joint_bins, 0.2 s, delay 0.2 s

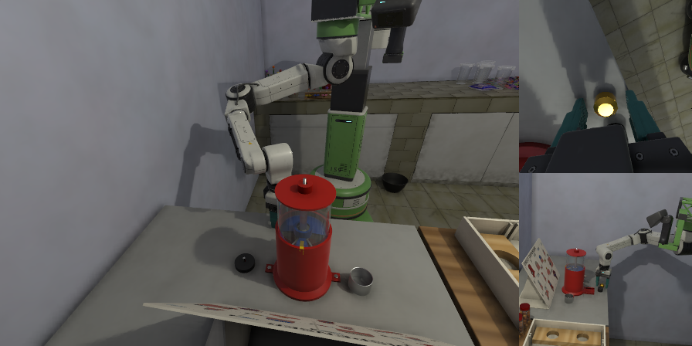R joints 53 80 -107 95 -102 75 -47, 780 -30 14, -1 0 -100, -100 -3 1, 56. Torso joints 408. Base. Camera 1300 225 536, -73 -45 -51, -48 87 -7

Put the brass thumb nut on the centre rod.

128 128 128 128 128 128 128 49 128 128 128 128
